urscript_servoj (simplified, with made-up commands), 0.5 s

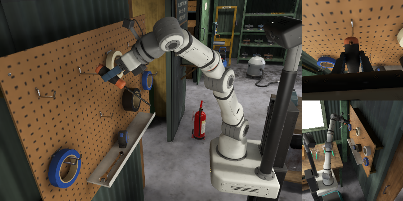R joints -57 28 32 -47 85 -129, 532 432 413, 83 -5 -55, -7 -100 -3, 31. Torso joints 607. Camera 267 1041 641, 20 -87 -44, -98 -20 -4
servoj([-0.9961, 0.4967, 0.5540, -0.8132, 1.4854, -2.2501])
rq_move(183)
set_torso([0.607])

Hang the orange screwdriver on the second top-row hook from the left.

servoj([-1.0023, 0.5034, 0.5515, -0.8352, 1.4893, -2.2258])
rq_move(134)
